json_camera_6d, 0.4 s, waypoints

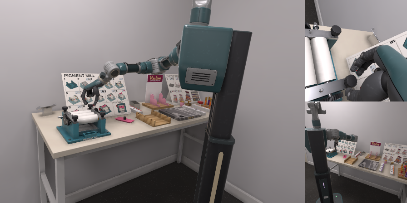R -346 7 1033, -11 97 22, -99 -11 1, 32, tips 15 23 124, 23 70 126, 6 71 125, -10 40 66, -21 39 59. Base. Camera 1213, 9 -97 -24
{"arm": {"position": [-0.346, 0.007, 1.033], "rotation": [-0.034, 0.213, -0.976, -0.994, -0.113, 0.010], "gripper": 0.032, "thumb": [0.015, 0.023, 0.124], "index": [0.023, 0.070, 0.126], "middle": [0.006, 0.071, 0.125], "ring": [-0.010, 0.040, 0.066], "little": [-0.021, 0.039, 0.059]}, "base": [0.000, 0.000, 0.000]}

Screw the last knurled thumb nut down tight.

{"arm": {"position": [-0.348, 0.021, 1.036], "rotation": [0.039, 0.220, -0.975, -0.993, -0.098, -0.061], "gripper": 0.032, "thumb": [0.015, 0.023, 0.124], "index": [0.023, 0.071, 0.125], "middle": [0.006, 0.071, 0.125], "ring": [-0.010, 0.040, 0.066], "little": [-0.021, 0.039, 0.059]}, "base": [0.000, 0.000, 0.000]}
